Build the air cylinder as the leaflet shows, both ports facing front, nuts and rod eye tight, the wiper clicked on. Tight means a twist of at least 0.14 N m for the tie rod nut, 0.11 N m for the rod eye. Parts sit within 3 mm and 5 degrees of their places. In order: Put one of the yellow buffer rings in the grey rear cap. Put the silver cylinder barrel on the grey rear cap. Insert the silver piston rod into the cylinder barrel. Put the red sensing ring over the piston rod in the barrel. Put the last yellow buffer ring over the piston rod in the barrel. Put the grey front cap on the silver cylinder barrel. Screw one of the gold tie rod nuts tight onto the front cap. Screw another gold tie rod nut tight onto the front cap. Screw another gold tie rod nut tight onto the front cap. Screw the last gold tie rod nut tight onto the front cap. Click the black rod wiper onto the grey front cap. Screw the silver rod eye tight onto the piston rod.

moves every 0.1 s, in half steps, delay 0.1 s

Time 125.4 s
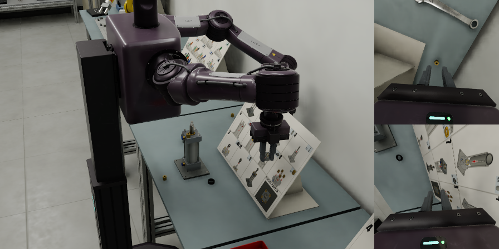C531 R564699526500600500599500515019e549603460 L592728609500600500581500558027e528625632

hold
hold
hold
hold
hold
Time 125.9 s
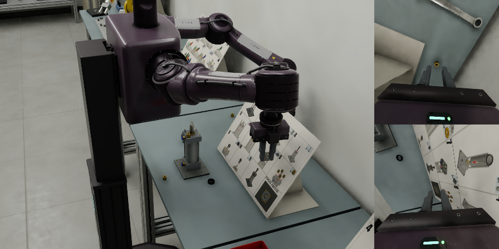C531 R564699526500600500599500515019e549603460 L592730609500600500581500559027e528626631

L495498504
L493498506
hold
hold
L496500501500496500500
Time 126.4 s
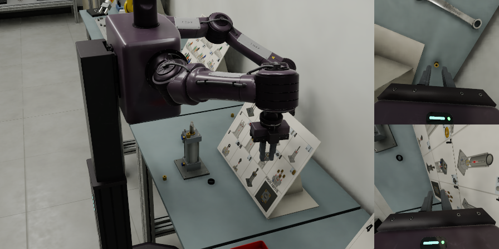C531 R564699526500600500599500515019e549603460 L592730609500600500581500559027e528626632

L496504501500480500500
L496508501500464500500
L495516504501456502500
L495524504500458500500
L494526502500474500500
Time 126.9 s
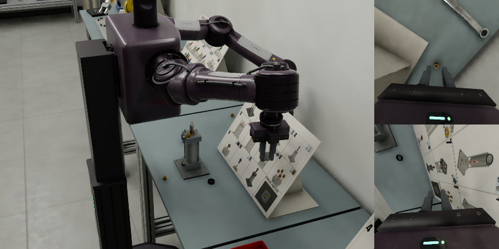C531 R564699526500600500599500515019e548603460 L592732609500600500565500576027e528630631

L494524502500492500473
L496514499
L496504501
hold
hold
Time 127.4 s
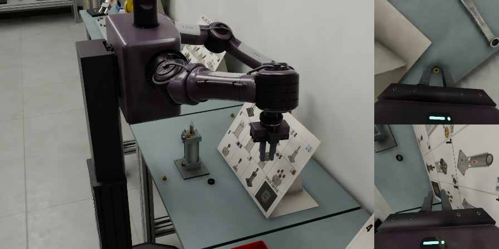C531 R564699526500600500599500515019e549603460 L592738609500600500556500583023e528634629

hold
hold
hold
L496472501500506500500
L496442501500514500500e505458509
L496412501500524500500
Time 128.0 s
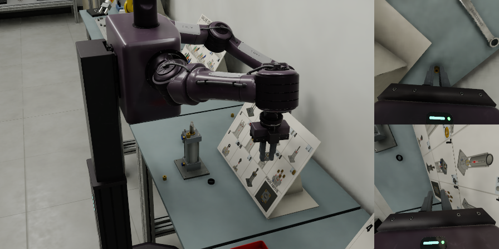C531 R564699526500600500599500515019e549603460 L592736609500600500558500582012e528633630

L494392502500530500500
L494384500500534500500
L494382502500534500500
L494382502501534502500
L494382500501534502500e489426491
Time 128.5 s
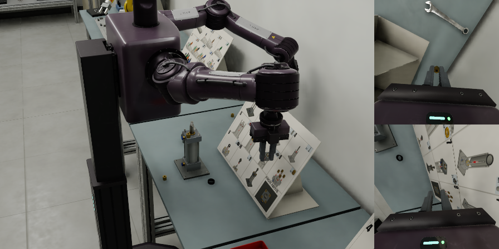C531 R564699526500600500599500515019e549603460 L592707609501600500578499562012e526613637

L494382500500534500500e485416484
L492382500500534500500e481418478
L477386492500538500500e474420483
L458396485501544502500e466420489
L430424475501548502500e457432510
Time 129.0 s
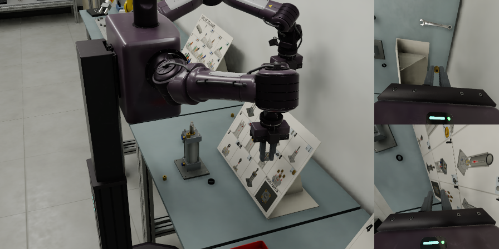C531 R564699526500600500599500515019e549603460 L590675608501600500595499532012e520589636

L406458465498548501500e455452532
L395492460498542501500
L392514459501536502500
L392524457501534502500
L393526454498534501500e484498523
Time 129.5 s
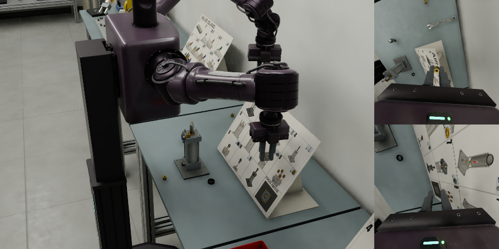C531 R564699527500600500599500515019e549603460 L565665598500600501600500490012e508577644

L393528454498534501500e488498516
L393526456500534500500e496502507
L403524461500530500500e501504502
L418520468499524502500e505504496
L439516476499518502500
